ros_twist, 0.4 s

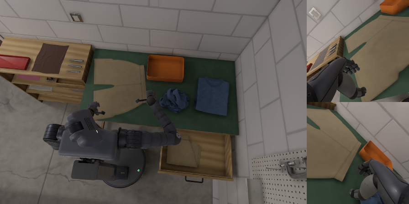R 486 -276 913, 0 0 -100, 99 14 -1, 55, tips 15 12 125, 21 82 126, 4 82 125, -12 83 122, -27 84 109. L 356 136 909, 0 0 -100, -99 -14 0, 55, tips 15 -12 124, 21 -81 126, 4 -82 125, -12 -83 122, -27 -84 109. Base. Camera -107 -346 2361, 36 2 -93, 6 -100 0

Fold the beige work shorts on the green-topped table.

right_twist: {linear: {x: 0.058, y: 0.106, z: -0.074}, angular: {x: -0.01, y: 0.00, z: 0.07}}
right_gripper: {position: 0.055}
right_thumb: {thumb_x: 0.000, thumb_y: 0.000, thumb_z: 0.000}
right_index: {index_x: 0.000, index_y: 0.000, index_z: 0.000}
right_middle: {middle_x: 0.000, middle_y: 0.000, middle_z: 0.000}
right_ring: {ring_x: 0.000, ring_y: 0.000, ring_z: 0.000}
right_little: {little_x: 0.000, little_y: 0.000, little_z: 0.000}
left_twist: {linear: {x: -0.043, y: 0.079, z: -0.066}, angular: {x: 0.00, y: 0.00, z: 0.06}}
left_gripper: {position: 0.055}
left_thumb: {thumb_x: 0.000, thumb_y: 0.000, thumb_z: 0.000}
left_index: {index_x: 0.000, index_y: 0.000, index_z: 0.000}
left_middle: {middle_x: 0.000, middle_y: 0.000, middle_z: 0.000}
left_ring: {ring_x: 0.000, ring_y: 0.000, ring_z: 0.000}
left_little: {little_x: 0.000, little_y: 0.000, little_z: 0.000}
cmd_vel: {linear: {x: 0.000, y: 0.000}, angular: {z: 0.000}}
